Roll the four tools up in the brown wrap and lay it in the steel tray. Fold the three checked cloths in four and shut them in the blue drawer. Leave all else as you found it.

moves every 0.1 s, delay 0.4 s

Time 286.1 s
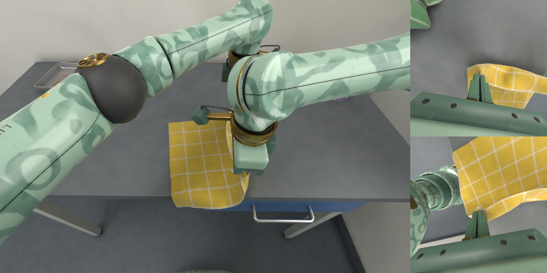C552 R519592299500600500506500600001e591529302 L522592352500600500494500400002e468541304 E500552

R492497496500498500500 L488497496499498500500
R484495492500495500500 L475495492499496500500
R477496491500494500500 L464496490499494499500
R474498491499494500500 L462499490499494500500
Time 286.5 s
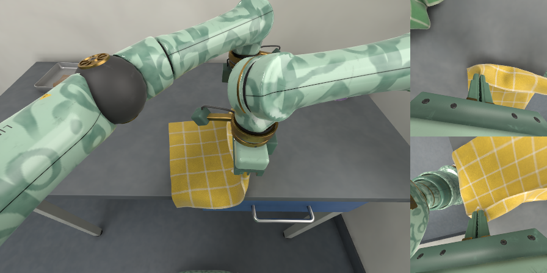C552 R519592299500600500506500600001e591529302 L522592352500600500494500400002e468541304 E500552

R474502493499494500500 L463503491499494500500
R475505495500494500500 L464506493499494500500
R475508495500494500500e475511506 L463509494499494500500
R476511495500494500500 L464511494499494501500
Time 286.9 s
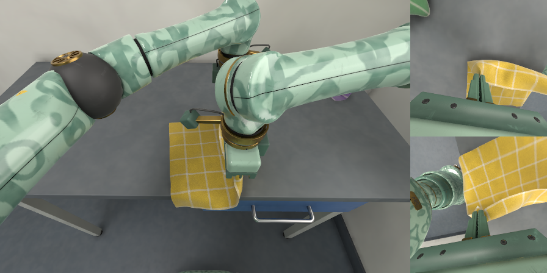C552 R514591297500600500501500600001e586528304 L514590350500600501499501400002e456542307 E500552

R477513496500495501500 L466514494499495500500
R477516497501496501500 L468516494499496500500
R477517496 L471517495499497500500
R477517496500499500500 L475517495
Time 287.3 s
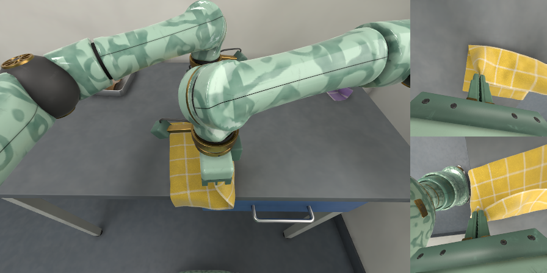C552 R503593294501600500492500600001e574530307 L499593347501600501508501400002e438544309 E500552

R479516496 L479517496
R481515497 L482515497
R484515497 L484514497
R487512498 L486512497
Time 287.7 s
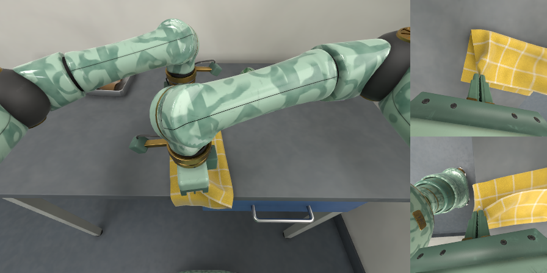C552 R493599293500600500486500599001e564536308 L486599345501600500514500401002e425548307 E500552

R492507498 L492507498
hold
hold
hold
